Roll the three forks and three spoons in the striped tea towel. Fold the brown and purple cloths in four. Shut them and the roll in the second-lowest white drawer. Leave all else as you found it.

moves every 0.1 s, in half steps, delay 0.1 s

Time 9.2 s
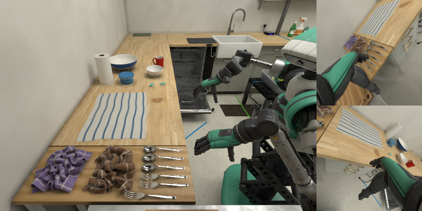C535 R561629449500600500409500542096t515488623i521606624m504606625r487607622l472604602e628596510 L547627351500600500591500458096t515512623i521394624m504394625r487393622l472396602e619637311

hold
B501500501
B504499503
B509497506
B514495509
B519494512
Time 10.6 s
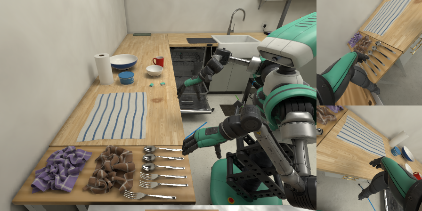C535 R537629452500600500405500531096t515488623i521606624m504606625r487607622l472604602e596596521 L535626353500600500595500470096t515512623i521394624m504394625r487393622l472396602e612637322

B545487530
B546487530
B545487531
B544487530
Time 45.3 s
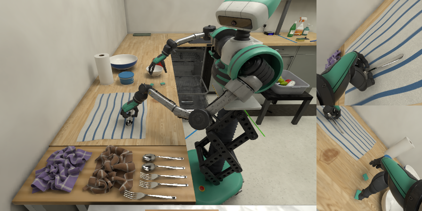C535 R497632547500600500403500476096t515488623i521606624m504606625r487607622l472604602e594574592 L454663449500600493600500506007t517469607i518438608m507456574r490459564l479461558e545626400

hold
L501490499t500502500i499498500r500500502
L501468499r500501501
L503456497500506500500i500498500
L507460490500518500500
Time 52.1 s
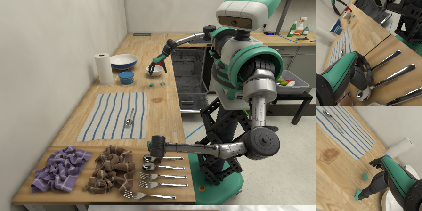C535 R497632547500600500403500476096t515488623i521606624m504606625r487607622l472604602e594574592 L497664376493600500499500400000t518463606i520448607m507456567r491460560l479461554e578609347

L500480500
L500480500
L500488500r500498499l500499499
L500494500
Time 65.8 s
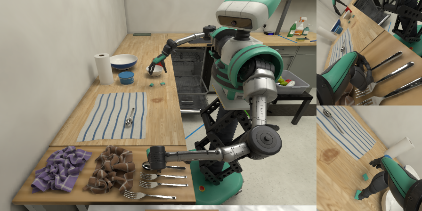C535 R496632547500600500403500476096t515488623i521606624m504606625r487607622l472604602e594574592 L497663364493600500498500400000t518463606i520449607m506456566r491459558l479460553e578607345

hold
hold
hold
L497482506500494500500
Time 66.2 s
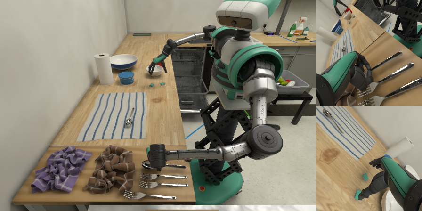C535 R497632547500600500403500476096t515488623i521606624m504606625r487607622l472604602e594574592 L497661364493600500498500400000t518463606i520449607m506455565r490459558l479459552e578606345

L496466513500490500500
L492458523500482500500
L487464532500476500500
L482472540500470500500
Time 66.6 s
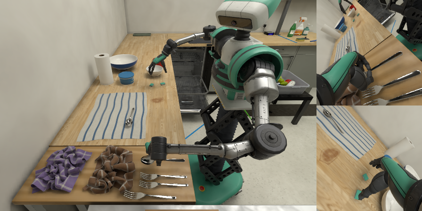C535 R497632547500600500403500476096t515488623i521606624m504606625r487607622l472604602e594574592 L496655367493600499508500400000t518463606i520449607m506455565r490459558l479459552e579604344

L479482546500470500500
L475486551500468500500
L473488554500468500500
L470490556501468501500
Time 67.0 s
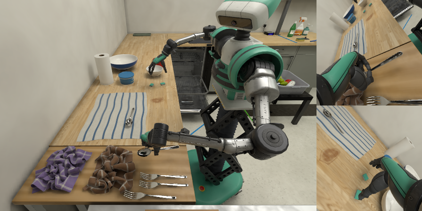C535 R497632547500600500403500476096t515488623i521606624m504606625r487607622l472604602e594574592 L491651377494600497530499405000t517463606i520449607m506455565r490459558l479459552e580604343

L467490559501468501500
L467490562501468501500
L466492564499468501500
L466494564499468501500
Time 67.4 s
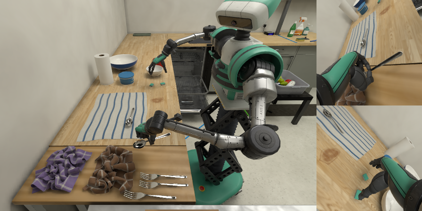C535 R497632547500600500403500476096t515488623i521606624m504606625r487607622l472604602e594574592 L484649389495600497551500414000t517463606i520449607m506455565r490459558l479459552e577607346

L466494564501468501500
L466494564501468501500
L466496564500468500500
L466498561499468501500
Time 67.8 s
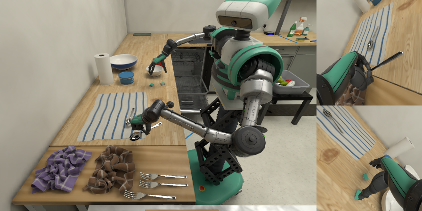C535 R497632547500600500403500476096t515488623i521606624m504606625r487607622l472604602e594574592 L477648403496600495569499428000t517464606i520449607m506455565r490459558l479459552e570612351

L467498559500470503500
L471500558500470506500
L474502555500470508500
L474502555500470511500
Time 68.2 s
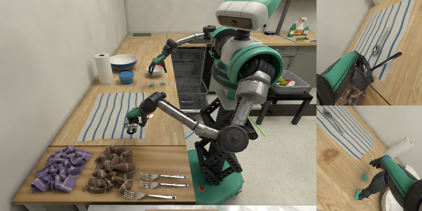C535 R496632547500600500403500476096t515488623i521606624m504606625r487607622l472604602e594574592 L470648415495600494583501445000t517464606i520449607m506455565r490459558l479459552e563617359

L474504555500470511500
L474506555500470511500
L474510552499470513500t501496499i500502499r500499500
L475512553499470513500
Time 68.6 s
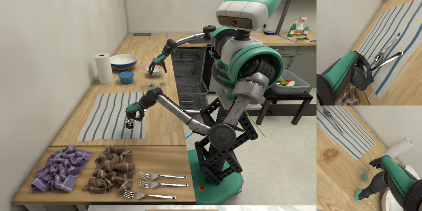C535 R497632547500600500403500476096t515488623i521606624m504606625r487607622l472604602e594574592 L464649426489599493593508464000t517464606i520449607m506455565r490459558l479459552e558622368

L475514553499472513500
L475516553499472513500
L475516553499470513500
L475518553499470513500
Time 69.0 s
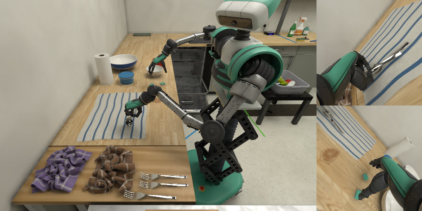C535 R497632547500600500403500476096t515488623i521606624m504606625r487607622l472604602e594574592 L459652438482598490597517484000t518463607i519449607m506455565r490458558l479459552e554627381

L477518552499472513500t501495498i500503499
L481516542499478510500
L487512529499482507500
L494508516500490506500
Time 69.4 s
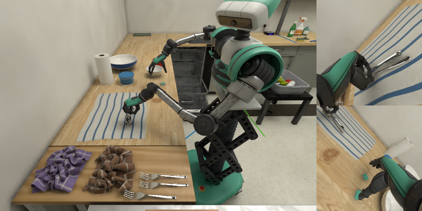C535 R496632547500600500403500476096t515488623i521606624m504606625r487607622l472604602e594574592 L454655447477596486597524502000t518463607i519449608m506455565r490458558l479459552e550630395

hold
hold
hold
hold
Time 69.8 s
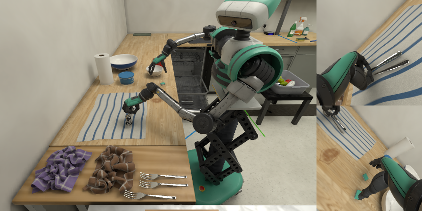C535 R497632547500600500403500476096t515488623i521606624m504606625r487607622l472604602e594574592 L453656449475596485596526505000t518463607i519449608m506455565r490458558l479459552e550630398

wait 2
L500504497
L500508497
L501510499499500499500
L500510500
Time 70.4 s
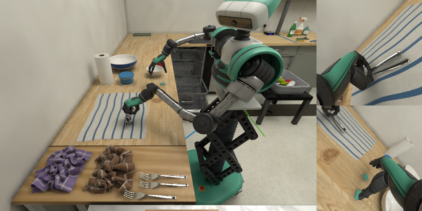C535 R497632547500600500403500476096t515488623i521606624m504606625r487607622l472604602e594574592 L453657448475596485597526505000t518463607i519449608m506455565r490458558l479459552e550631397

L500510500
L500512500
L501510501
L501510501
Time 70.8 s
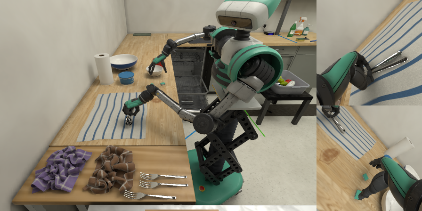C535 R496632547500600500403500476096t515488623i521606624m504606625r487607622l472604602e594574592 L453659448476596485597525505000t518463607i519449608m506455565r490458558l479459552e550631398

L500508500
hold
hold
Lt501495497
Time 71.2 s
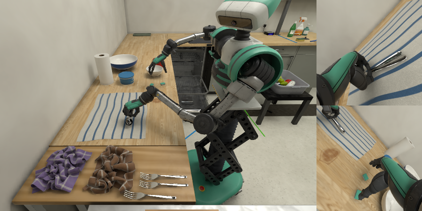C535 R496632547500600500403500476096t515488623i521606624m504606625r487607622l472604602e594574592 L453661448476596485597525505000t518463607i519449608m506455565r490458558l479459552e551631398

Lt500498498i500501499
Lt500501500i500499500
hold
Lt500502500i500498500
Lt500503500i500498500
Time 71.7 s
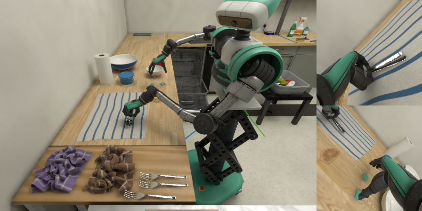C535 R497632547500600500403500476096t515488623i521606624m504606625r487607622l472604602e594574592 L453661448476596485597525505000t518464607i519448608m506455565r490458558l479459552e551631398

Lt500504500i499496500
Lt500507501i499491500m500500502r500502503l500501503
Lt500503500i499492500m500501507r500503504
Lr500501506
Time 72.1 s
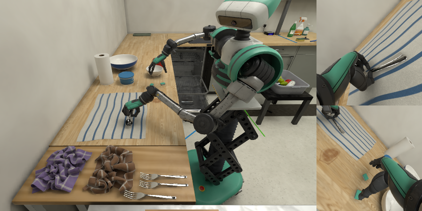C535 R497632547500600500403500476096t515488623i521606624m504606625r487607622l472604602e594574592 L453661448476596485597525505004t518468607i518443608m506455565r490458558l479459553e551631398

Lt500499499m500499504l501502503
Lm500500502r500499503l501502503
Lm500500502r500500502
Lm500501503r500500502l500500502
